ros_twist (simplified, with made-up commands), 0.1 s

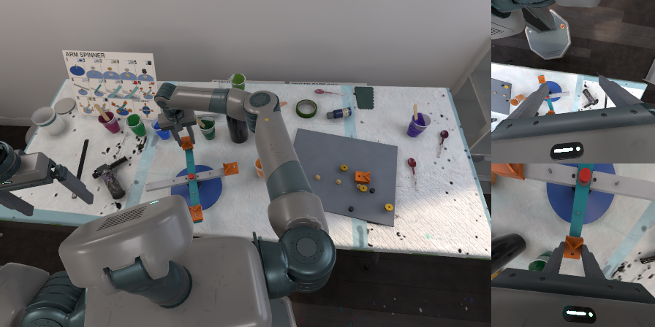R 686 35 118, 0 0 -100, -2 100 0, 41. L 303 277 484, 0 0 -100, 0 100 0, 128. Base. Camera -55 -139 1098, 51 -3 -86, -18 -98 -7

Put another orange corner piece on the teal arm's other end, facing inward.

right_twist: {linear: {x: 0.003, y: 0.000, z: -0.024}, angular: {x: 0.00, y: 0.00, z: 0.00}}
right_gripper: {position: 0.001}
left_twist: {linear: {x: 0.000, y: 0.000, z: 0.000}, angular: {x: 0.00, y: 0.00, z: 0.00}}
left_gripper: {position: 0.128}
cmd_vel: {linear: {x: 0.000, y: 0.000}, angular: {z: 0.00}}
